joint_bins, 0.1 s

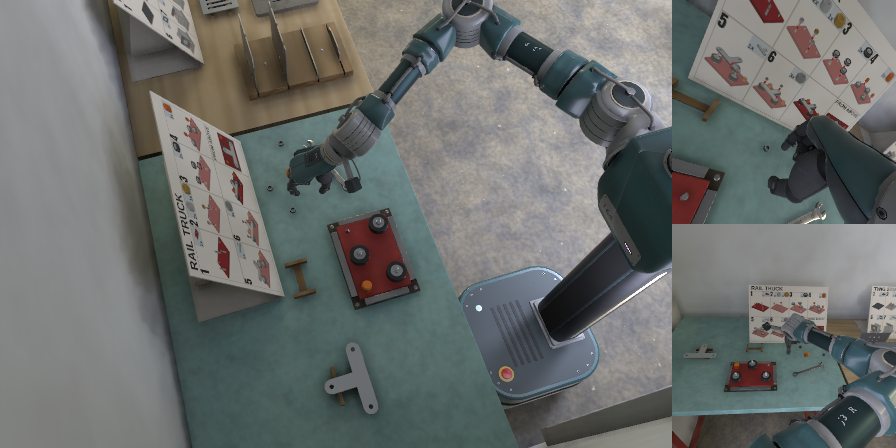R joints 91 64 -106 96 57 -52 58, 609 -323 78, 0 -1 -100, 98 -20 0, 26, tips 15 18 124, 15 75 126, 6 43 74, -10 41 66, -21 39 60. Torso joints 717. Base. Camera 730 291 1245, -12 -40 -91, -96 29 0

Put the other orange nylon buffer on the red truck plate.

125 129 129 115 138 135 112 69 128 128 128 128 128 128 128 128 128 128 128 128 128 128 128 128 128 128 128
